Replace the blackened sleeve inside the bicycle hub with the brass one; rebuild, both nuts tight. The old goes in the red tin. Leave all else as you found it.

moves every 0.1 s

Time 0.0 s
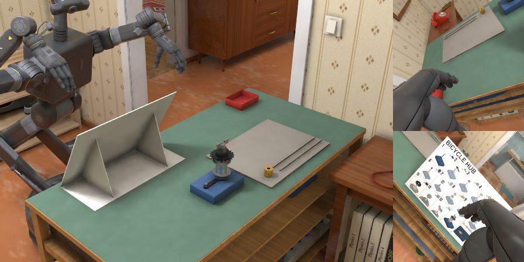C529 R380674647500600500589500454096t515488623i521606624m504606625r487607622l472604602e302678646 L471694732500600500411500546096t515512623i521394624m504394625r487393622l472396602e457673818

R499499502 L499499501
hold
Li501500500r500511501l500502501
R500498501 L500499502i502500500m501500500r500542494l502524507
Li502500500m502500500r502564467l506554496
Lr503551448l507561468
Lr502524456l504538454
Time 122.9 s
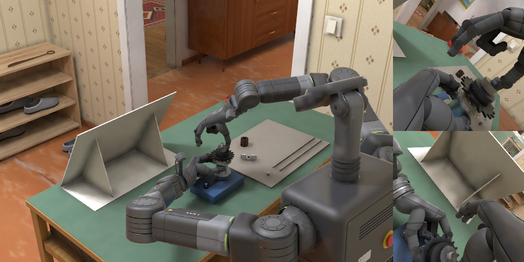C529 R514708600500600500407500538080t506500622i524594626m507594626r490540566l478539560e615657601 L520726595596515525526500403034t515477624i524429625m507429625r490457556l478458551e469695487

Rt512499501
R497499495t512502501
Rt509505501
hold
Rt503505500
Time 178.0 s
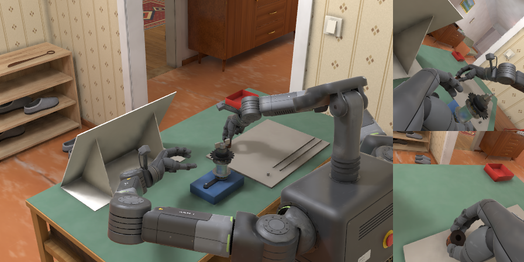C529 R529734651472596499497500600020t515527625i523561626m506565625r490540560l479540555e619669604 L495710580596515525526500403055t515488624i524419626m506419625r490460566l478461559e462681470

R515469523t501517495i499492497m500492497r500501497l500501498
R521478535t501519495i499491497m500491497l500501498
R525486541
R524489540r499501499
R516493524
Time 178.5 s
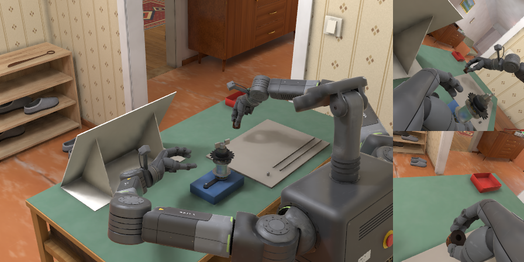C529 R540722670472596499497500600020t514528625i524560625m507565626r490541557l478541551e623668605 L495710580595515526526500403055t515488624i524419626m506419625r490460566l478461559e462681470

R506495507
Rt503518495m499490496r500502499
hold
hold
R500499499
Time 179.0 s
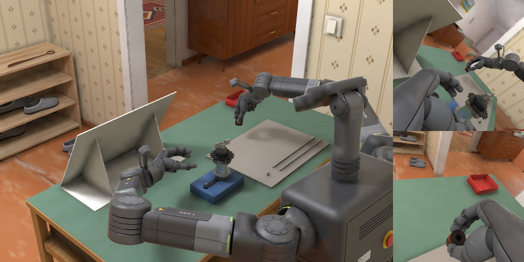C529 R542721672472596499497500600020t515528625i524560625m506565626r490543556l478541551e624668605 L495710580595515526526500403055t515488624i524419626m506419625r490460566l478461559e462681470

R501499499
R502498499 B500500501
R504498499 B500499503
R506498499500501500500e501497500 B500499504
R508498500 B500499505
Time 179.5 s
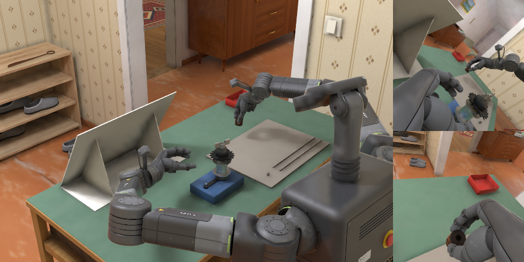C529 R542721672472596499496500600020t515528625i524560625m506565626r490543556l478541551e624668605 L494710579595515526526500404055t515488624i524419626m506419625r490460566l478461559e463681469

R509498500500502500500 B500499507
R510498500 B501498509
R512498500500502500500 B501498510
R514498502500502500500 B500498510
R516499501500503500500 B500498511
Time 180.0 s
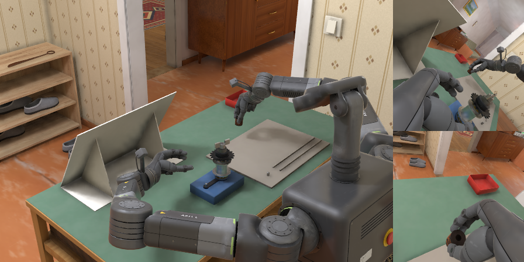C529 R542721672472596499497500600020t515528625i524560625m506565626r490543556l478541551e625668607 L492710577595515529529500404055t515488624i524419626m506419625r490460566l478461559e463681466

R518497500500503500500 B501497513
R519498501500503500500 B501497515
R519499503500503499500 B501497516
R521499502500503499500 B501497517
R522497501500504500500e516497499 B501496518
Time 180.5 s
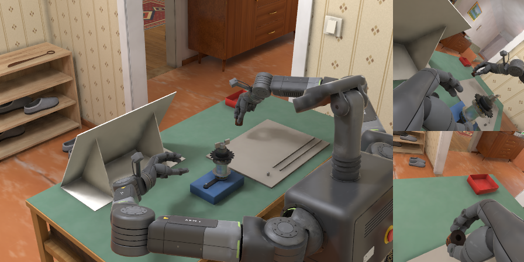C529 R542721672472596499497500600020t515528625i524560625m506565626r490543556l478541551e627668610 L487710572593515535535500406055t515488624i524419626m506419625r490460566l478461559e465681460

R524498501500504500500e516497499 B501496518
R525497502500504500500 B501496519
R526498503500504500500 B501496520
R525498502500504500500 B501496521
R526498502500504500500 B501496522
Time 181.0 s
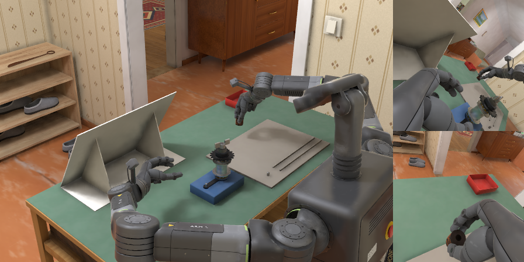C529 R542721672472596499497500600020t515528625i524560625m506565626r490543556l478541551e629668614 L482710566590515541542500409055t515488624i524419626m506419625r490460566l478461559e469681453

R528498502500504500500 B501495522
R529499502500505500500 B501495522
R530498503500505500500 B501496523
R530498503500505500500 B501496524
R529497502500505500500 B501495524
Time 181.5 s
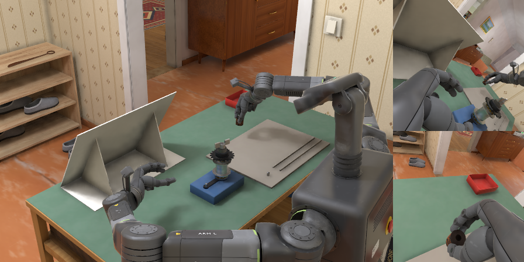C529 R542721672472596499497500600020t515528625i524560625m506565626r490543556l478541551e631670619 L477710558586515549550500413055t515488624i524419626m506419625r490460566l478461559e473681444

R530498502500505499500e521502496 B501495525
R531498503500505499500e522503496 B501495525
R531498503500505500500e523506496 B501495524
R531498502500505500500e525507495 B501495524
R530498502500505500500 B501495524
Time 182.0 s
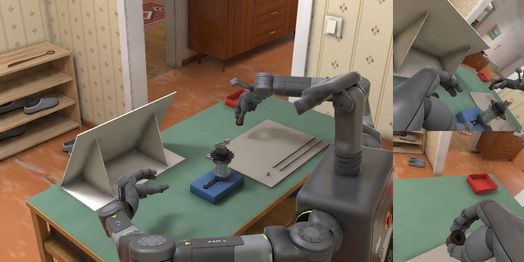C529 R542721672472596499497500600020t515528625i524560625m506565626r490543556l478541551e633673623 L472710550581515556557500418055t515488624i524419626m506419625r490460566l478461559e479681435

R530498502500505500500t501518495i498492498 B501495524
R530498503500505500500 B502495525
R530498503500504500500 B502495524
R529498503500504500500 B501495523
R529498502500505500500 B501495523
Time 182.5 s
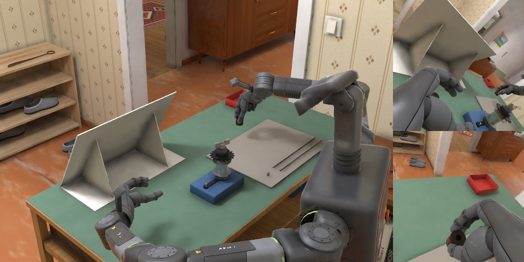C529 R542721672472596499497500600020t514528625i524560626m506565626r490543556l478541551e634679626 L467710540575515564565500424055t515488624i524419626m506419625r490460566l478461559e485681428

R529498502500505500500 B501496523
R528498502500505499500 B501496522
R526498502500504499500 B501496521
R525498502500504500500 B501496521
R525499502500504500500 B501496520
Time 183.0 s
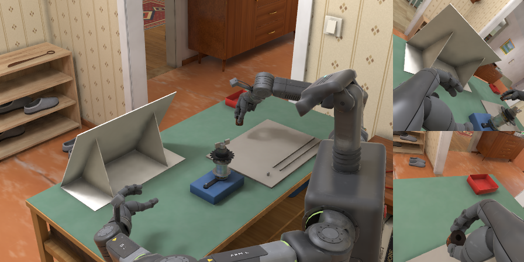C529 R542721672472596499497500600020t514528625i524560626m506565626r490543556l478541551e633685628 L464710532569515570571500430055t515488624i524419626m506419625r490460566l478461559e491681421

R523498502500504500500 L501499499 B501496518
R522498502500504500500 B501496517
R521498502500503500500e515513493 B501497517
R520498501500503500500 B500497516
R518498501500503500500 B500497515
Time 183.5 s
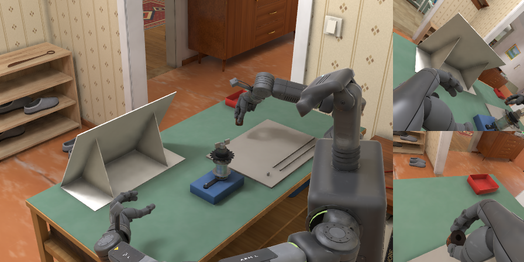C529 R542721672472596499497500600020t514528625i524560626m506565626r490543556l478541551e632691629 L462710525565515575576500435055t515488624i524419626m506419625r490460566l478461559e496681416

R518498501500503499500 B501497513
R516499501 B501497512
R513498501500502500500 B501498511
R512498501500502500500 B500498510
R511497500500502500500 B500498508
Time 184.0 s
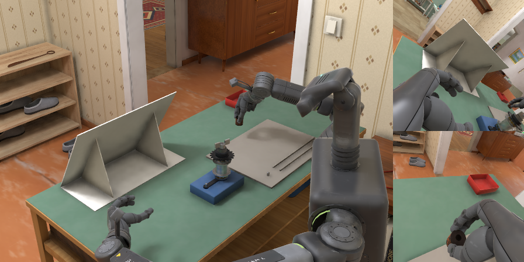C529 R542721672473596499496500600020t514528625i524560626m506565626r490543556l478541551e631694630 L461710520561515578578500438055t515488624i524419626m506419625r490460566l478461559e500681413

R510498499 B500499507
R508499500500501500500 B500499506
R505498499501501500500 B500499504
R504498500 B501499502
B501500501
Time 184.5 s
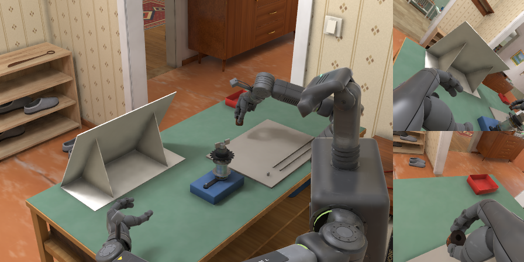C529 R542721672472596500497499600020t514528625i524560626m506565626r490543556l478541551e631695630 L461710518560515579580500440055t515488624i524419626m506419625r490460566l478461559e502681411

R501498499
hold
hold
hold
hold
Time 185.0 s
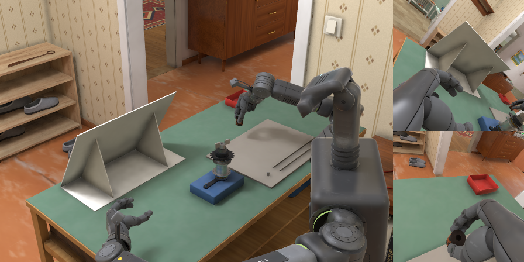C529 R542721672472596500496499600020t514528625i524560626m506565626r490543556l478541551e631696630 L461710518560515579580500440055t515488624i524419626m506419625r490460566l478461559e502681411

R503499517503501500500
R506500535506502500500
R507500543508503500500
R507500544508503500500
R506500542508502500500e493498503
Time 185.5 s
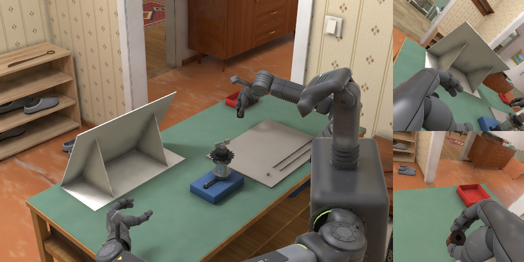C529 R545722692473596511500489599020t514528625i524560626m506565626r490543556l478541551e630694631 L461710518560515579580500440055t515488624i524419626m506419625r490460566l478461559e502681411

R507500543509502500500e491498504
R507500543509503500500e491496504
R507500543508503500500
R506499543508503500500
R507500543509503500500
